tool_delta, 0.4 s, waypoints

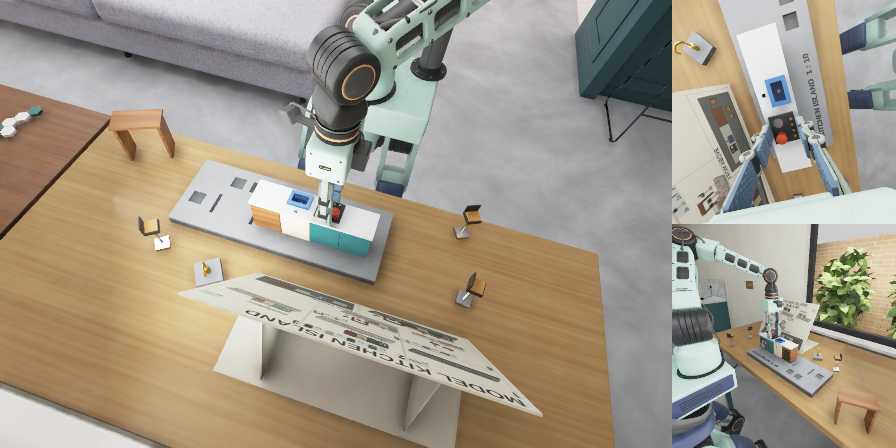R 20 540 377, -1 100 0, 31 1 95, 41. Base. Camera 679, 5 85 53, 100 -6 0

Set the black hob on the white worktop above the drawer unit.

R500500505500500500495 B500500500
